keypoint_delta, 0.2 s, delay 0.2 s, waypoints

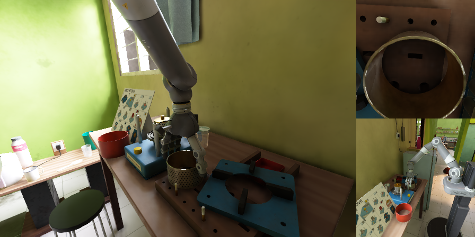R 4 298 496, 0 100 0, -60 0 80, 147, tips 0 -86 176, 30 83 178, 0 84 178, -30 82 178. Base. Camera 400, -2 28 96, 100 7 0

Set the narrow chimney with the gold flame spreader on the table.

R500495500496500503504500497t500501500i500500500m500500500r500501500 B500500500
